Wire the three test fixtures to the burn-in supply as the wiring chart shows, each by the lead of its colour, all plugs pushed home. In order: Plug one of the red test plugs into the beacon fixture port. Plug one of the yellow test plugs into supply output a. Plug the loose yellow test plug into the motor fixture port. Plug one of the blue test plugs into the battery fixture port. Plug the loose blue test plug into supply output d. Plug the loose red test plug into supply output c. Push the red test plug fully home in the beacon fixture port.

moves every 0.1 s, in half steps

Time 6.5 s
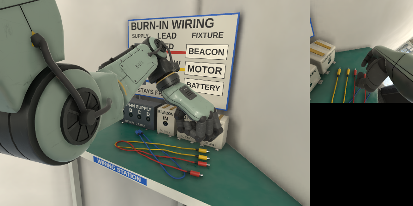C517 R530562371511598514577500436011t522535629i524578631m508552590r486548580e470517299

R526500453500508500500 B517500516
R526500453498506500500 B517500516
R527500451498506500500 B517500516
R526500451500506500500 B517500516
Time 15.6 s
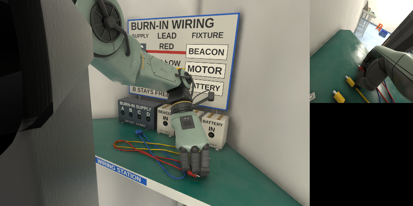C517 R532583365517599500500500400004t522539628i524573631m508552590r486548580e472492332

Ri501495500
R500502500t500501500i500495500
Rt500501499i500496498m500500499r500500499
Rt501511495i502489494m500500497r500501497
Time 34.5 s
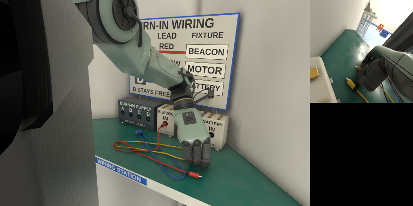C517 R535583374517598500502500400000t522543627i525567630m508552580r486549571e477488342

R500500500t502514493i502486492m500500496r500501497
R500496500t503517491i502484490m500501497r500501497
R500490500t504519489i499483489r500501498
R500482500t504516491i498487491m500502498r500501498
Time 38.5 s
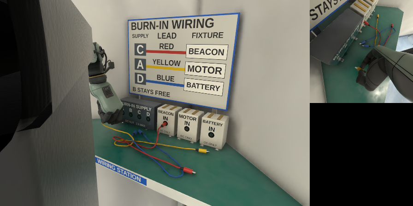C517 R454573429470589534574544449000t523543628i525566631m508554575r486552566e449493337

R501500503
R512500519503502497500
R523500538506504496500
R526500545503504497500
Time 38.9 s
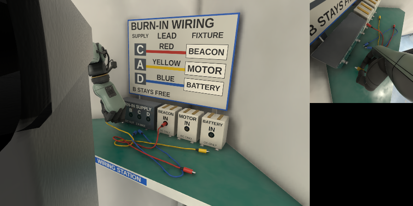C517 R457573435473589537574544449000t523543628i525566631m508554575r486552566e450492340

R529500544t502512494i503488492m500500501r500500501
R523498536t502514493i503485491
R515498524t502517491i502483489
R512498515t503516491
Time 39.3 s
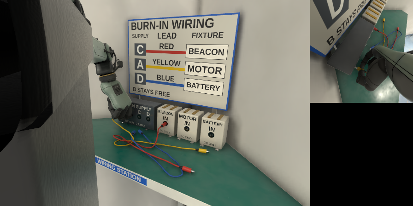C517 R462573442473589537574544449000t522544628i526566631m508554576r486552567e451488349

R509500512t503512494i501488492m500500499r500500499
R504500508t503509496i501490494
Rt502511495i500488493
Rt502513493i499486491r500500501
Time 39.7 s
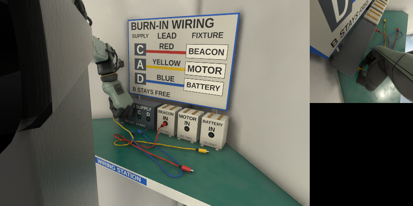C517 R463573443473589537574544449000t522543628i525566631m508554575r486552566e451487351

R500500500t503516492i503485490
Rt503515493
Rt503516492i501484489
Rt503518490i501482488m500500501
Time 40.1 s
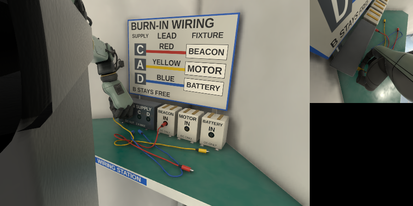C517 R463572443473589537574544449000t522543628i525566631m508554575r486552567e451487351

hold
hold
hold
Ri503482488
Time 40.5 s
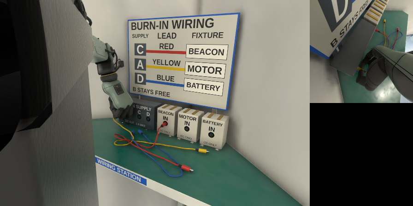C517 R463573443473589537574543449000t523543628i526566631m508554576r486552567e451487351

Rt504520489i504480486
R501500503t504522487i504479484
R503502503i505479485
R506502506
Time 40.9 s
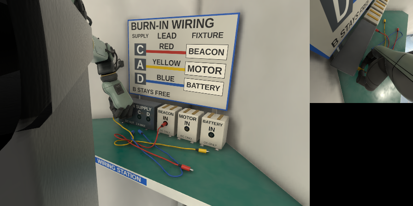C517 R463573443473589537574543449000t522543628i525566631m508554576r486552567e451487351

R507500509
R509500512
R509500512
R508500513
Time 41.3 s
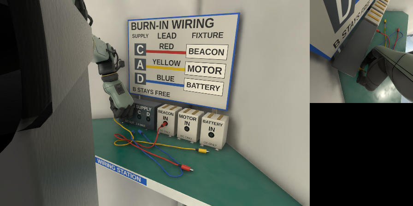C517 R463573444473589537574543449000t522544628i525567631m508554576r486552567e452486353

R508500513
R508500513
hold
R504500506502500501500
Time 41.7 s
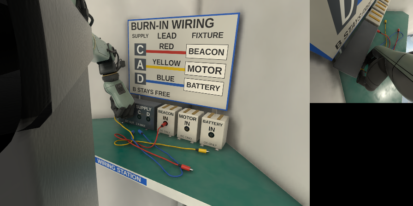C517 R464573445474589537574543449000t522544628i525567631m508554576r486552567e452485354

R501500503
R499500497
hold
hold
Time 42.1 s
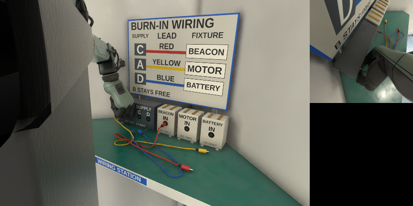C517 R464572444473589538574544449000t522543628i525566631m508554576r486552567e452486352

R500500500t503515493i503485491
R501500503500500500500t501504498i501496498
Rt500499500i499500500
Ri499501500
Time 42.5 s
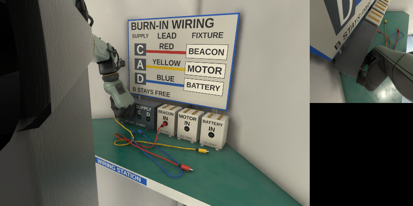C517 R464572444474589538574544449000t522542628i524567631m508554576r486552567e452486352

R500500500t500499500
R497496497t500499500i500501500
R495490485t500496500i499504500
R492482474t500492500i499510499m500499505r500498504
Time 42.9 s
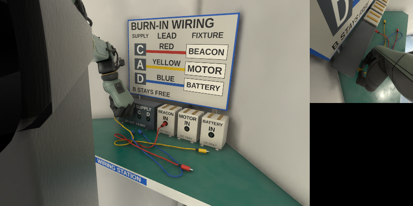C517 R463571442474589538574544449003t522540628i524570631m508554576r486552567e452487350

R489474460t500494500m500498509r500497508
R491472448500502500500t500497500i499505499m500498509r500497508
R520478437496510494500m500500507r500498507
R555482430493518491500t500501500i500499500m500500505r500499505
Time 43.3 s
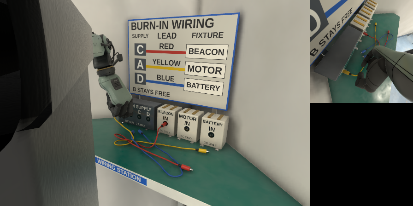C517 R466565430478590538573541445010t522535628i523577630m508552586r486548577e451493338

R581488429490524488500
R596496428486528485500m500500502r500500502
R604500429486530486500
R606504430486530486500
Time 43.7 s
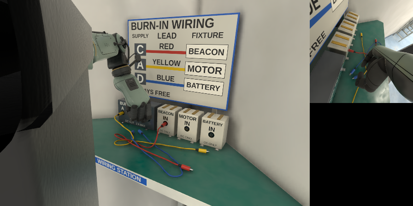C517 R487564414494594532563529428009t522536628i523577630m508552589r486548579e455495331

R607508432484530486500
R608512435481530487500m500500501
R610514437481530487500
R610516437481530487500
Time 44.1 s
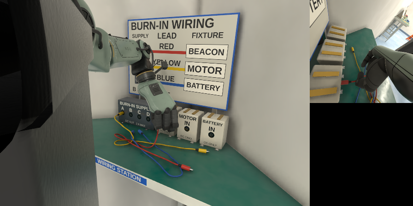C517 R512567399508598520547514413009t522536628i523577630m508552590r486548579e460494332

R608522437483530489500
R603526439482530491500
R579522452486522493500
R551516470489514494500
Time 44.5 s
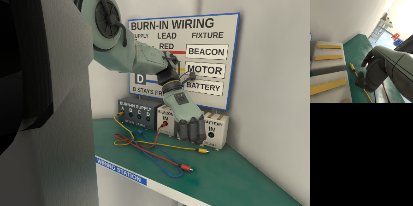C517 R531572387515599507530502405009t522536628i523577630m508552590r486548579e470491339

R525508483
hold
R501500498
hold
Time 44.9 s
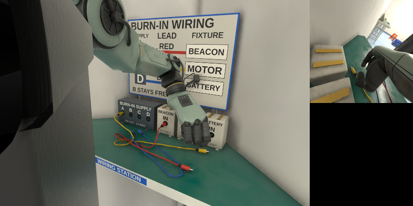C517 R533573386516599505529500404009t522536628i523577630m508552590r486548579e472489340

R502502501t501498500i500502500
R513510505502502501500t500497500i499503500
R523520506
R521530506502500501500
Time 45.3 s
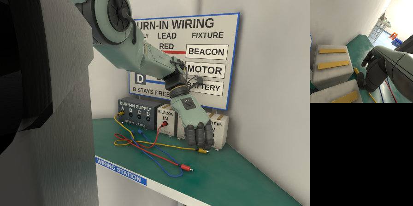C517 R537576387516599505528501404013t522534628i523579631m508552590r486548579e474488343

R514534503
R506528502
R499504497
hold
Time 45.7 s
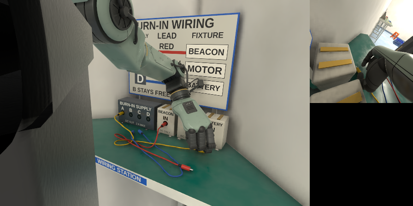C517 R537578387517598507528502404013t522533628i523580631m508552590r486548580e475487344

hold
hold
hold
R501508498506500494500
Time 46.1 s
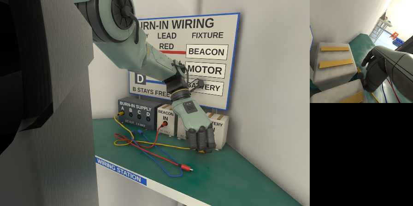C517 R537578387517598507528502404013t522533628i523580631m508552590r486548580e475487344

R503518499511502487500
R501520498508502490500
R499514497503500497500
R498508493497498501500
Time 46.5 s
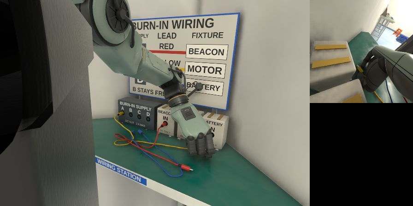C517 R538582387522597511528505404013t522533628i523580631m508552590r486548580e474488342

R498504489494500504500
R497502486494500506500
R497502486494500506500
R498502489494500504500
